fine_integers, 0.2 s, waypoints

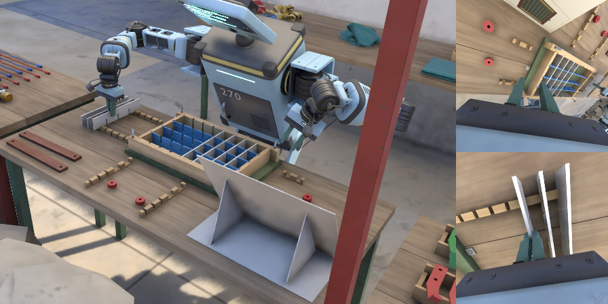R 354 -468 36, 0 0 -100, -1 -100 0, 4. L 369 347 208, 0 -43 -90, 19 -88 43, 30. Base. Camera 1591 933 960, -72 -48 -51, -58 81 5
35381,-46846,3623,31413,-91,-44,392,36938,34722,20811,26812,2635,-584,3039,0,0,0

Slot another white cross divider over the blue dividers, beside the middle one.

35389,-46773,6550,31448,-3,-8,0,36971,34713,20864,26833,2584,-615,3039,11,46,0
